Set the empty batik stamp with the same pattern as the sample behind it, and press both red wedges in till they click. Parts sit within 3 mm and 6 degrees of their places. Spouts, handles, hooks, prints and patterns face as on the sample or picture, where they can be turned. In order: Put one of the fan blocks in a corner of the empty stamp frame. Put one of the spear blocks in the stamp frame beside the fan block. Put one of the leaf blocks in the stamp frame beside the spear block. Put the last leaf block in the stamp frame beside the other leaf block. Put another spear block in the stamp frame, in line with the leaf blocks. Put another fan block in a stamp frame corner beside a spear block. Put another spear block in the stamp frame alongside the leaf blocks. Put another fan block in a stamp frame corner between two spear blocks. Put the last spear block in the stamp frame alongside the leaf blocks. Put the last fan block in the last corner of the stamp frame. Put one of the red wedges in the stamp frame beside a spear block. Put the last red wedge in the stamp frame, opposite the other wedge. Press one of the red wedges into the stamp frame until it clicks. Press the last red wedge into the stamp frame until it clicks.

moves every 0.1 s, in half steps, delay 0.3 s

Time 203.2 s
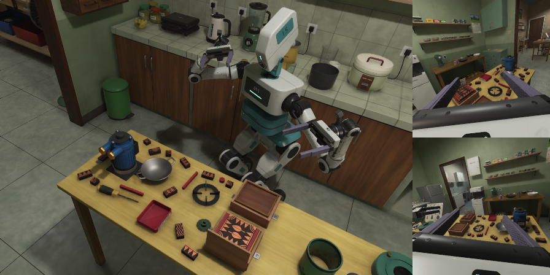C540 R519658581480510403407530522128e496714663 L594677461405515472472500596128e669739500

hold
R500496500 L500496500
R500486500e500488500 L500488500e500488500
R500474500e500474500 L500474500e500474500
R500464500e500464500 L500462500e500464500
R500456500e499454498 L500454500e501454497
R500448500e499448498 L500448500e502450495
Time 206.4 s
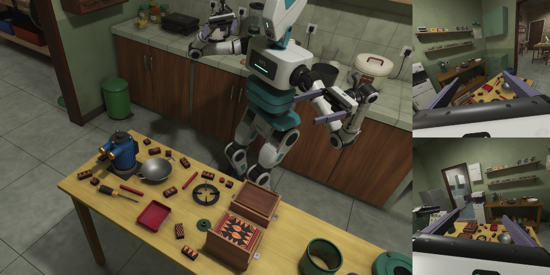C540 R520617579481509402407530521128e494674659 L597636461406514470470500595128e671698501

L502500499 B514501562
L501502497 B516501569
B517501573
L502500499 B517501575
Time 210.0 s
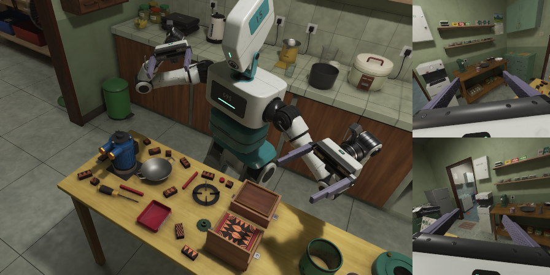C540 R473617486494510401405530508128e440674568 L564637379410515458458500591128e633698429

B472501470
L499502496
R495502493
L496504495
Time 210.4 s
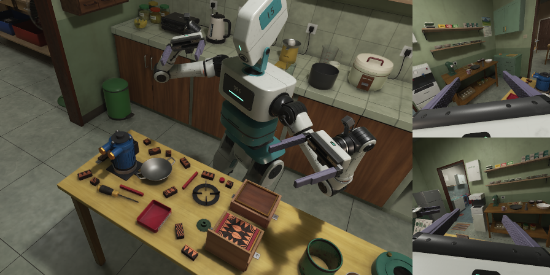C540 R483617511481509402407530521128e459674594 L559636393405514471470501596128e633698432

hold
hold
hold
hold
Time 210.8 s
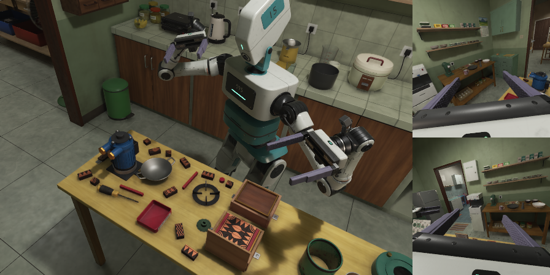C540 R483617511480510402407530522128e459674594 L558637392405515471471500596128e633699432

hold
R500502500500500500460 L500500500500500500460
R497510499502498499460 L492506496501502497460
R495520498503498501460 L483514493501504496460
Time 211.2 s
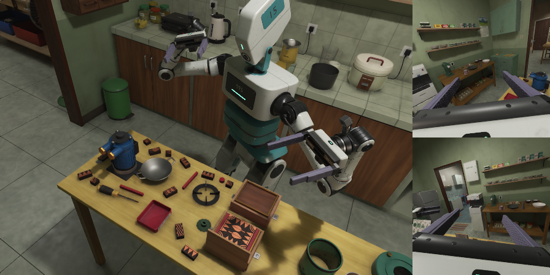C540 R483617511480510402407530522128e459674594 L558637393405515471471500596128e633699432

R490530497503498503460 L476522491501506496500
R490540497505496502460 L473526488502508495460
R490550495507494502460 L466532487504510492460
R485554495507494502500 L459538485503512490467
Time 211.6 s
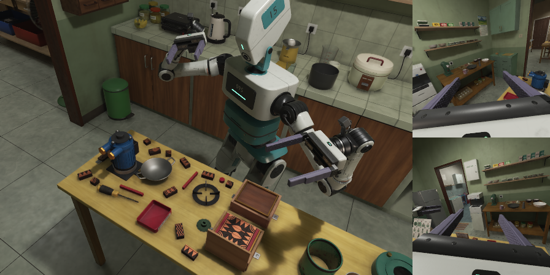C540 R482620511481511402407529521088e460678596 L556639392405517474473501596110e633698431

R483560495507494502500 L456542484500512489500
R485562495508494504500 L457542481500512489500
R485562495510494503500 L458542483502512489500
R486564496510492503500e529550517 L457544485502512487500
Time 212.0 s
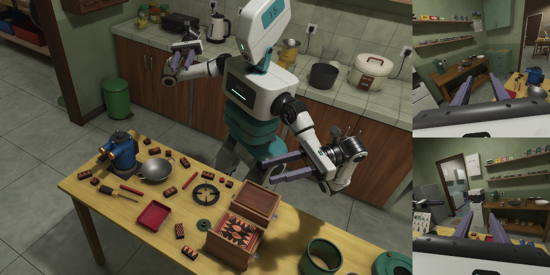C540 R479631510485515402405527519047e464689600 L547646389404523482482500598047e633696430

R486564496508492504500 L457544485502512487500
R486564496508494504500 L459544487501512485500
R487564498510494503500 L460544489499512485500
R487564498510494503500 L460544489499512485500
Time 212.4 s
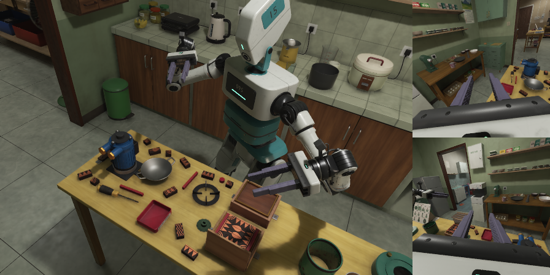C540 R476645509490521403404523515047e470701605 L538656385406532492491500600047e633690427

R487564500508494504500 L463544490501512485500
R489564500508494504500 L465546491500512483500
R490562501510496503500 L468546492499512484500e485454480
R490560501510496503500 L470544492499510484500e463482479
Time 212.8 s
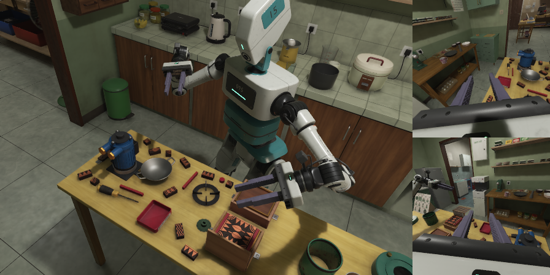C540 R473659509494527404403520511047e478709610 L529666383410543501501500600047e633680423

R490560501508494504500 L470546493498512482500e448496478
R492562503508494504500 L470550498497512480500e440504479
R493564505508494504500 L470552500497512478500e434508481
R494566506508494504500 L470552500496512476500e431508484
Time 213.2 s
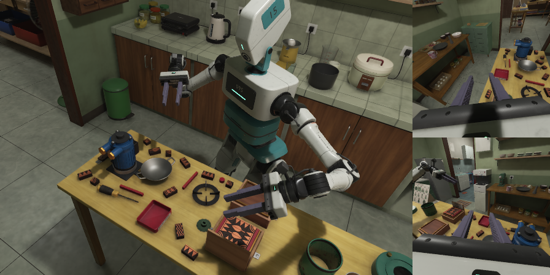C540 R471673509497532405402517509047e484714615 L522676381417554509510500599047e626674419

R494566506508494504500 L473550501494512477500e432508488
R494564508510494503500 L473550503494512477500e435504491
R494564508510494503500 L476552504493512475500
R494564508508496504500 L478552503493512473500
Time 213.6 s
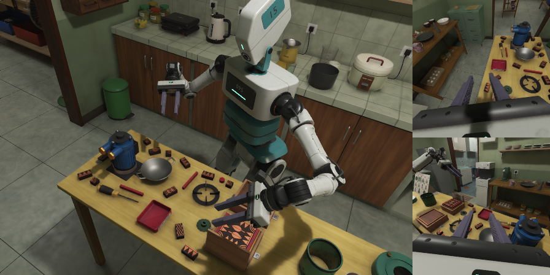C540 R470687510501537407401513505047e491718619 L515687380428568515520500598047e611676415

R497564510508496504500e530512513 L480552505491512474500
R498564511508494506500 L481552507491512474500
R498564511508494506500 L481554507490512472500
R498566511508496504500 L482554508488514470500
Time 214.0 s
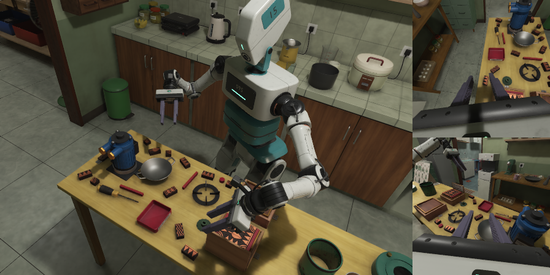C540 R468701512503543410401510501047e497720623 L510698381444581517530500595047e598675414

R498566513508496504500 L484552510488514470500
R498564513508494504500 L486552509488512470500
R498564513508494504500 L488554508486512471500
R498564513508496506500 L488558508484512472500
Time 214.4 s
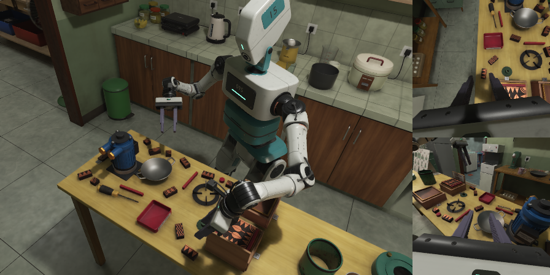C540 R468716514505548413400507498047e503721627 L506710383465593515540500592047e585674415

R501562515508496506500e522506507 L487572511484512472500
R501562515508496504500 L487588511484512472500
R500560513506496504500 L488594508484512474500
R500556513506496504500 L490588508483512476500
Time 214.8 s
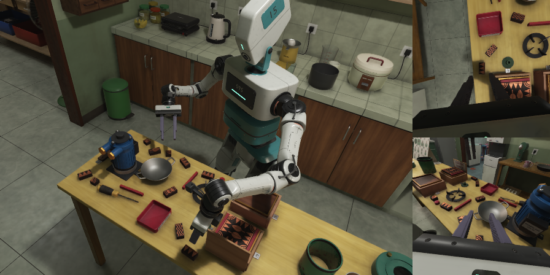C540 R468730517507553416400503494047e507722629 L503723385488599507548500588047e573674419

R500546513506496504500 L492574507485510480500
R500536511505498502500 L493558505488506485500
R499522504 L497532503493504492500
L499510503
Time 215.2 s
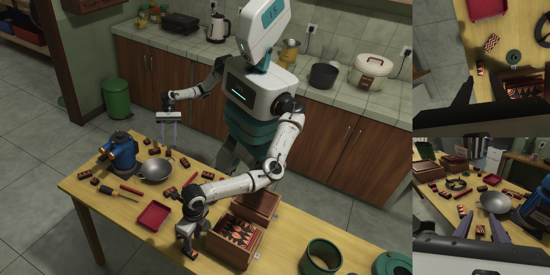C540 R468743520508557418400501491047e510722631 L501743387508600495556500583047e562679425

R500500500501500502500
hold
hold
hold
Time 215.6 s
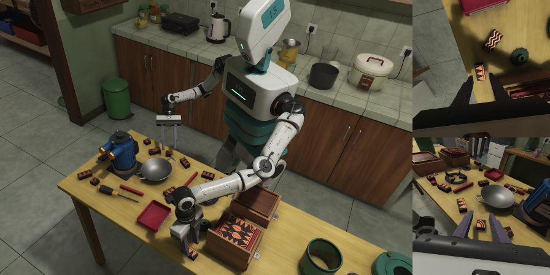C540 R468747521508559419400500490047e511722631 L500749388513599490558500581047e559680427

R496514501
R492528501499500498500
R496532499
R497526499
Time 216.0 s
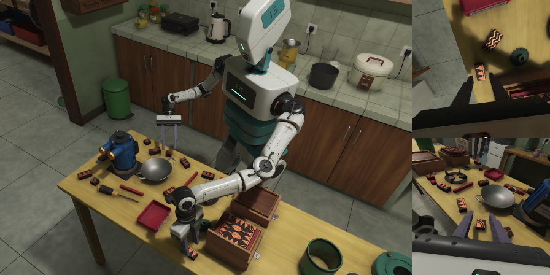C540 R467748521508559420400499490047e511722631 L500748388513599490558500581047e559680427

R500520500
R500514500
R500508500
hold
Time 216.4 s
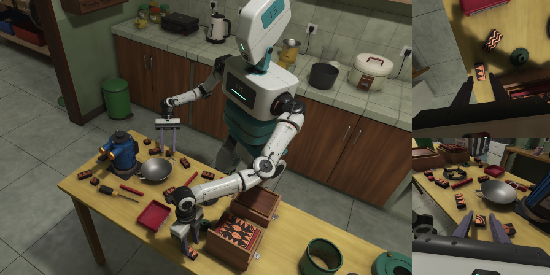C540 R467754521508558419400500490047e512723630 L500748388513599490558500581047e559680427

hold
R500500500500500500460
R500500500500500500460
R500500500500500500460
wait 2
R500498500500500500469
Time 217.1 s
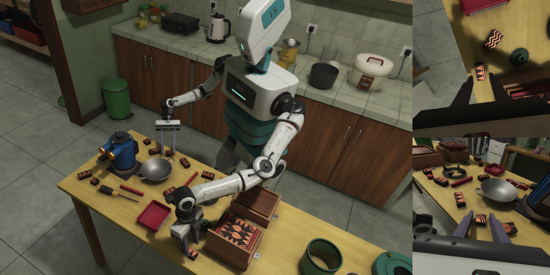C540 R467755521508558419400500490047e512724630 L500748388513599490558500581047e559680427

hold
hold
hold
hold
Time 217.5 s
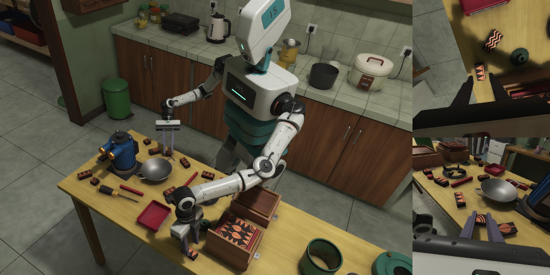C540 R467755521508559419400500490028e512724630 L500748388513599490558500581047e559680427

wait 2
R502484499
R506466498500498500500e493498498
R523458488500494500500
R543458472500488500500
R563462461500484500500
R578468451500480500500
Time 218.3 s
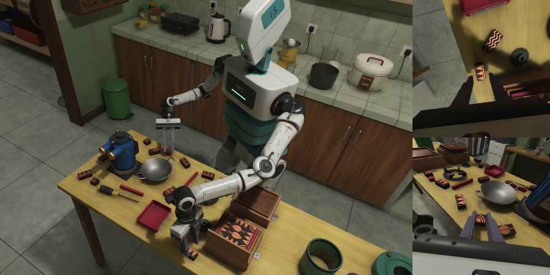C540 R468750521509559419401500489028e511723630 L500748388513599490558500581047e559680427

R589470446500476500500
R593472444500474500500e485518450
R595474444499474498500e490520440
R594474442499476498500e488518436
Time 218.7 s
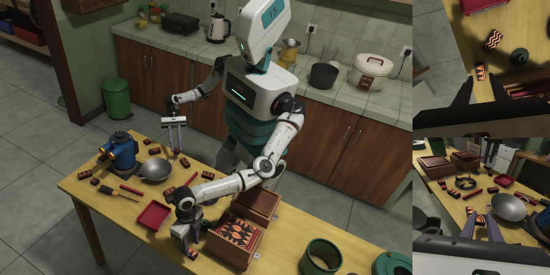C540 R483742511519559422403500476028e507725624 L500748388513599490558500581047e559680427

R595476444500476500500e487516433
R595478444500474500500e489514427
R595480444498474501500e494512422
R595482444499476498500
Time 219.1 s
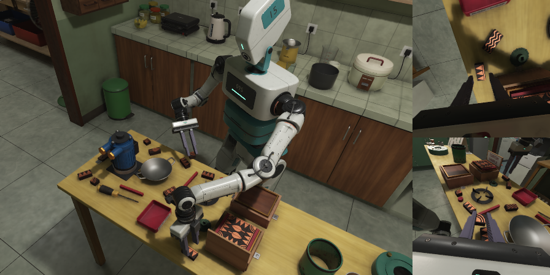C540 R503736499534559427409500459028e504729610 L500748388513599490558500581047e559680427

R595484444499476498500
R595484444500476500500
R595486446500476500500e512498413
R595488446498474501500e518494413
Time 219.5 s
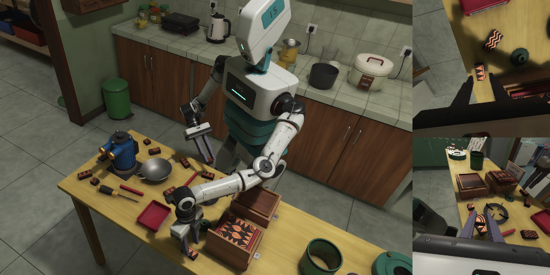C540 R525732486547559434419501442028e503731592 L500748388513599490558500581047e559680427

R593490444498474501500e520490412
R591492445500476500500e522484416
R588494448499478498500e524482424
R581498453499480498500e527480431
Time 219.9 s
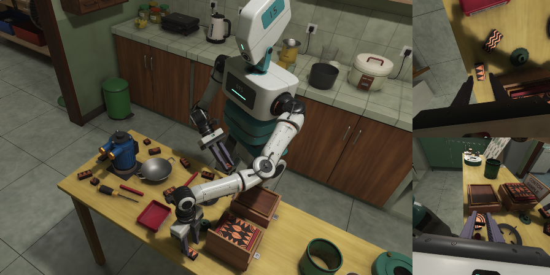C540 R546729474559559445432500427028e506729572 L500748388513599490558500581047e559680427

R565506462500484500500e524484447
R548512473500488500500e520488466
R524508485
R507502495497498499500
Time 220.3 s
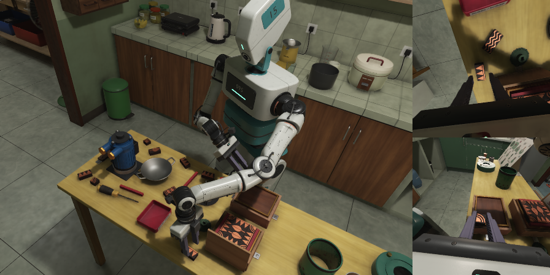C540 R564729462568559456445501417028e512725557 L500748388513599490558500581047e559680427

hold
hold
hold
hold
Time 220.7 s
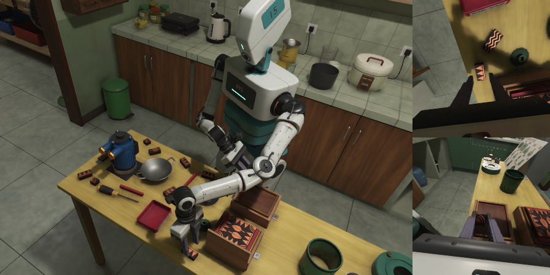C540 R569730460570559458449500414028e513724555 L500748388513599490558500581047e559680427

R497516499 L497516499
R496534499 L496530499502498499500
R496536499 L496534501
R498530501 L498528501
R500524500501502502500 L500520500
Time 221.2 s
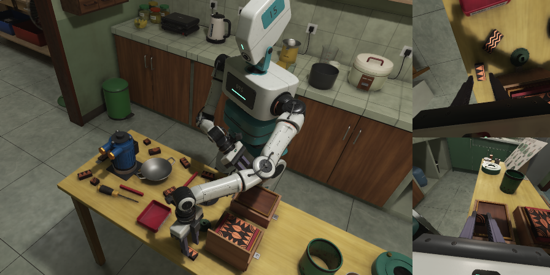C540 R569733460570559458449500414028e513725556 L500751388513599491558500582047e558680428

R500518500 L501514497
hold
L500502500
hold
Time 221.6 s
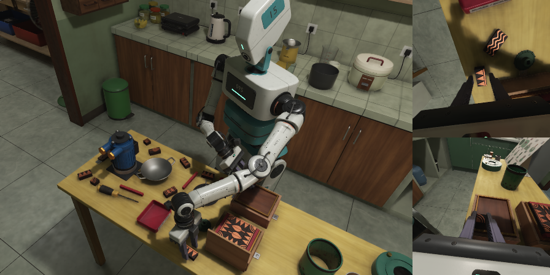C540 R568739460569559458448500415028e514726558 L500756388513599492557499582047e556682430

R500500500500498500510 L500500500500500500460
R500500500500498500507 L500500500500500500460
L500500500500500500460
hold
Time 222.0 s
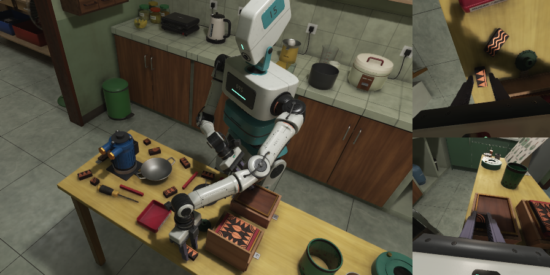C540 R568740460569559458448500414028e513726558 L500757388513599491557500582047e556682430

L500500500500500500460
L500500500500500500490
L500500500500500500490
L500500500500500500490
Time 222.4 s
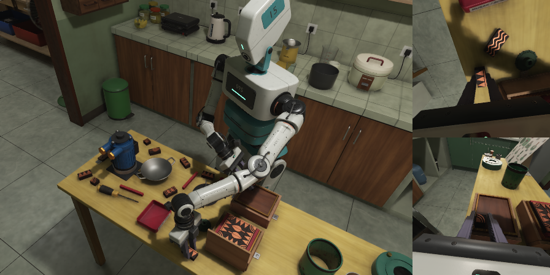C540 R568740460569559458449500414035e513726558 L500757388513599491557500582029e556682430

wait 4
R498482501500502500500 L500492500
R492466503 L500482500
R477464512500506500500e492502507 L500472500
R455472522500512500540e486510526 L503466501
R433484534502520499540e479514548 L504458505
R419494541502524499540e474516564 L505452507
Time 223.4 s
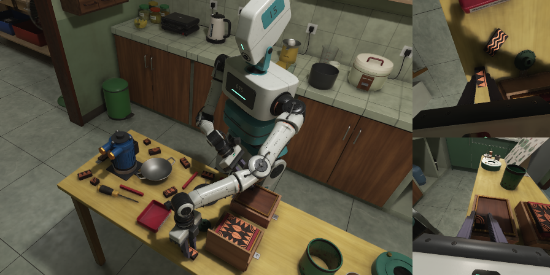C540 R567735460569559457447500415035e512726558 L500754388513599491557500582029e557681429

R410500546501524502540e474516572 L505448509
R404502546501526502520e478514576 L508448510
R402502547500526500500e480510577 L508448510
R405502548500526500500e482506576 L508448510
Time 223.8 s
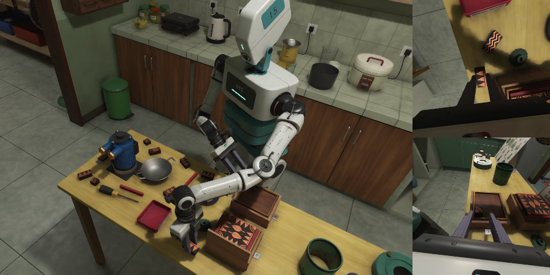C540 R551732468561559447435500424069e507729571 L501745389513599491557500582029e561678426

R405504548503526501500e485500573 L508448512500502500500
R403504549503526501500e488498570 L508448512
R403504549502528499500 L508448510
R403504549500528500500 L508450510
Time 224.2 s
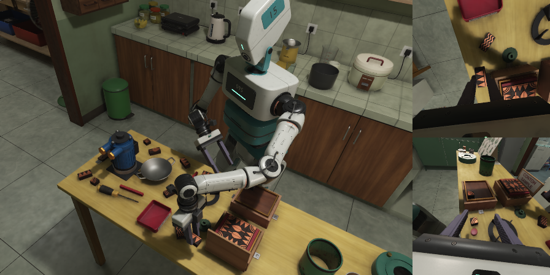C540 R530732479549560436421500439078e503730588 L502733391513599491558500582029e564675423

R403504549501526502500 L511450513
R403504549503526501500 L514452516e517470488
R403504549502528499500e504490554 L519464525e526472484
R403506549500528500500 L526474533502502499500e535482484
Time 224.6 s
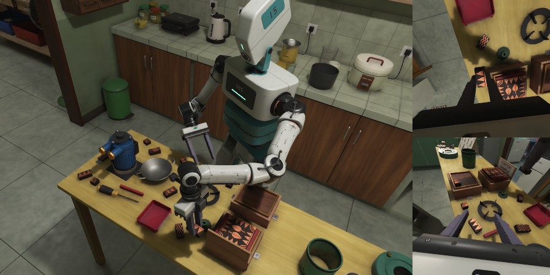C540 R508733490534560428410500457078e501729604 L504722393512599491558500581029e566671421

R403508551501526502500 L531486540e539490484
R401508551503526501500 L532494544e543488485
R401508551503528501500 L532502544502502499500e540488486
R401510551503528501500 L533506541e540492488
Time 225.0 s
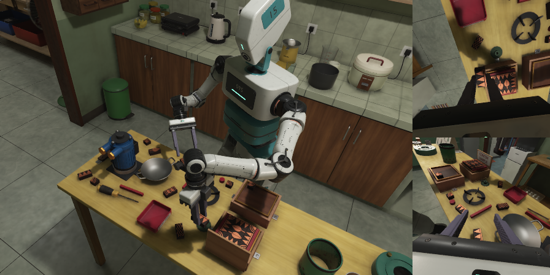C540 R487734501519561423403500477078e502726616 L509714399512599491559500581029e573666417

R403510551502528499500 L533508541e535490490
R401510551500528500500 L532510542500502500500e535488492
R402510553501526502500 L532512542e533486493
R402510553503526501500 L532514542502502499500e530484494
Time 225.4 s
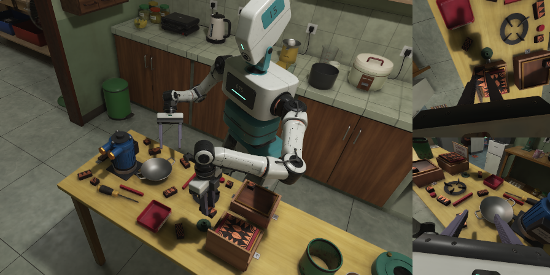C540 R465736513503562422400500497078e503723623 L516715409512599491560500580029e582664415

R401512551502528499500 L531514540e526486495
R401510551503528501500 L529514541e522492497
R403512555503528501500 L531516540
R403512555500528500500 L531518540502502499500
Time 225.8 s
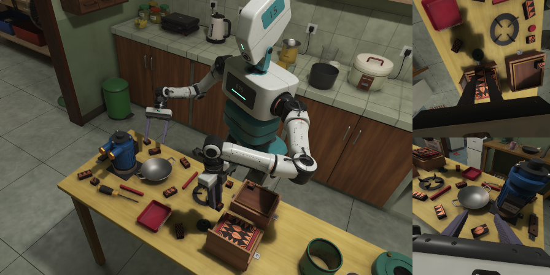C540 R443738524487563423401501517078e502721626 L523718418512599490561501579029e589661413

R402512553500528500500 L531520540
R402514553503528501500 L531518540500502500500
R403514555503528501500e482492485 L530520538
R405514556502528499500e481492481 L528520539502502499500
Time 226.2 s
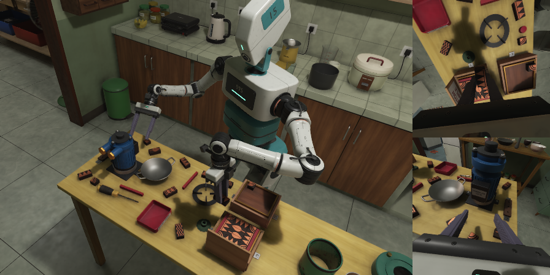C540 R422741536472563428407501537078e499720627 L530722427512599491562500579029e594662413

R410514552502526499500e477492483 L528520537
R417512548502524499500 L525518536
R433508538501520502500 L521514529499502498500
R449506530501516502500 L515510520
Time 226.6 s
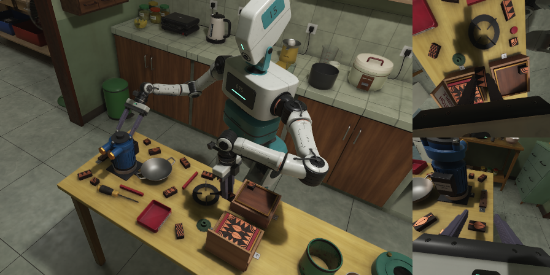C540 R401744548458564436417501555078e494718623 L537726436512599490563500578029e598663413

R472504516 L510506509
hold
L500500500
hold
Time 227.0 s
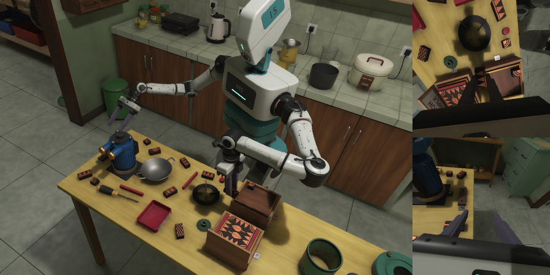C540 R387745556450564442425501566078e490716621 L541729441512599490564500577029e599664413

hold
hold
B499500505
B496500519
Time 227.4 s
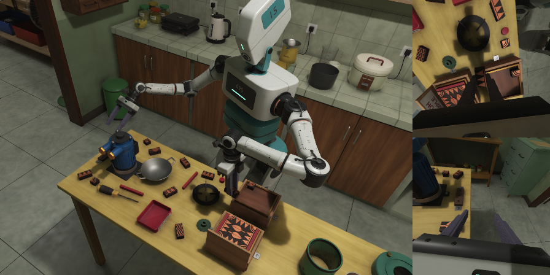C540 R387746556450564442425500566078e490716621 L541729441512599490564500577029e599664413

L502500499 B493500536
R501498497 L504500499501500502500 B490500550
B488499555
R501500497 B489499550
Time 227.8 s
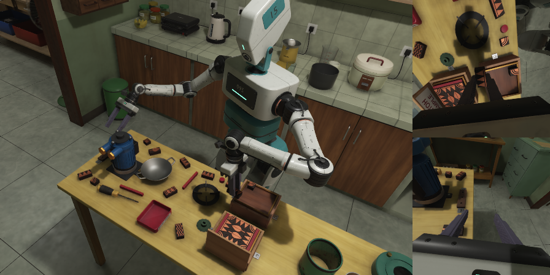C540 R388746547453564439421500561078e488716617 L548729440513599491559500581029e608664415

B492500537
R498502501 B496500519
R499502503 B493500502
R498500505 L496498501 B480500490
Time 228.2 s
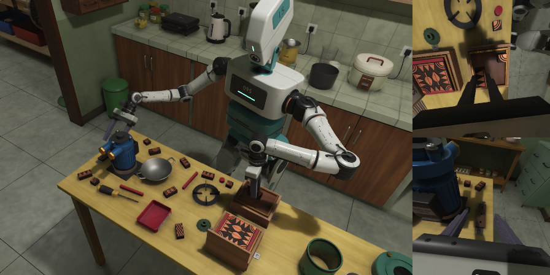C540 R394745521462564433413500549078e482716605 L568729440513599493547500588029e632664424

B466500484
B458501482
B460501484
B471500489
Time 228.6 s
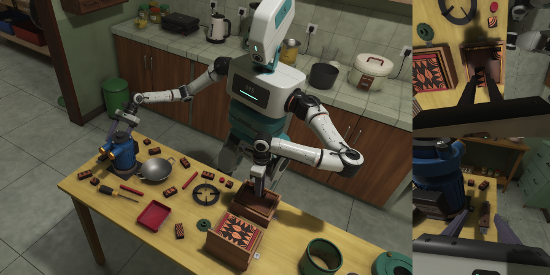C540 R399746530461564434414500551078e489716613 L572729445514599493548499588029e635664429

L499502498
hold
hold
hold
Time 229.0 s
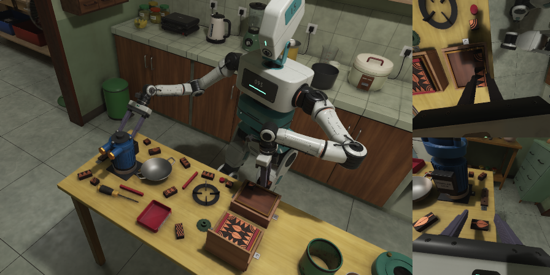C540 R408745546459564435416500554078e500716625 L578729455513599492551501586029e640664436

hold
hold
hold
hold
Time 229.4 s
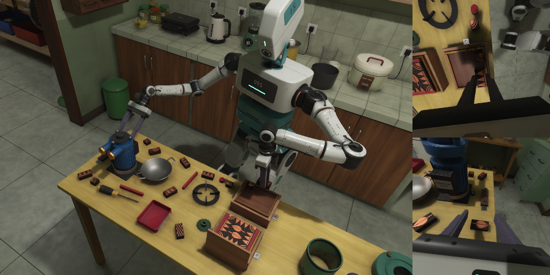C540 R408745545459564435415500553078e499716624 L577729454513599492551500586029e639664435

R501502502 L500506500
R501506504 L500512500
R504508505 L498516501
R504508505 L499516503500502500500
L501512502
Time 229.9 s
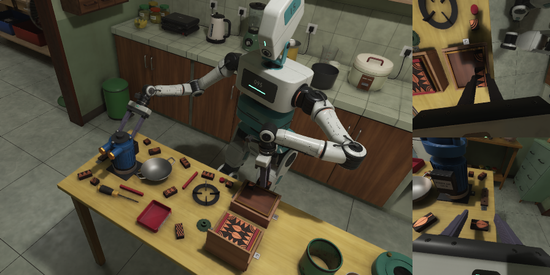C540 R408746545459564435415500553078e500716625 L577730454513599492551500586029e639665435

R500502500500502500500
hold
hold
R498512501 L500514500
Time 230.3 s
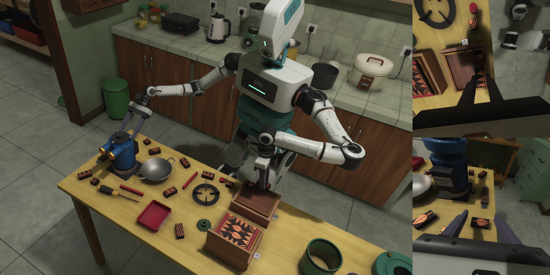C540 R408747546459564435416500554078e501717625 L577733455513599492552500586029e639666435

R498524501 L500528500
R500524500 L496526501
R500518500 L494516502498500501500
R500516500 L497516503
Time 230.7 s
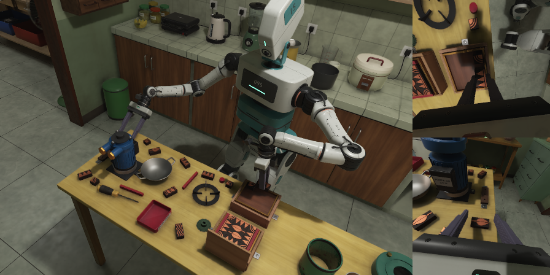C540 R408749546459564436416500554078e501717625 L577735455514599492552500586029e639667435

R500516500 L498518501
R502514499 L500516500
R500510500 L500512500
L500508500
